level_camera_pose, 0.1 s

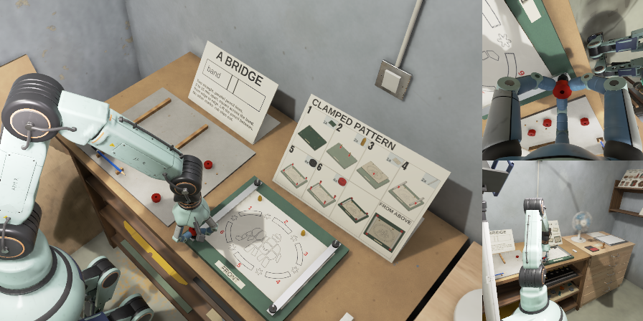R -120 1088 633, -1 100 0, -98 -1 18, 22, tips 0 -20 132, 16 9 132, -16 8 132. Base. Camera 1147, 1 78 63, 100 -1 0
R470772408499600500402499518022t500500500i500500500m500500500 B500500500

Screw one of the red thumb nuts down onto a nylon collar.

R470772408499600500402499518007t500504498i492496496m508497496
